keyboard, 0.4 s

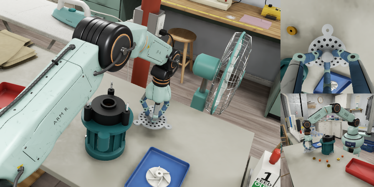R 139 669 810, 0 100 0, 86 0 -52, 29, tips 0 -23 146, 20 11 146, -18 10 146. Base. Camera 733, 8 58 81, 99 -13 0

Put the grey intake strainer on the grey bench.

> f38 x15
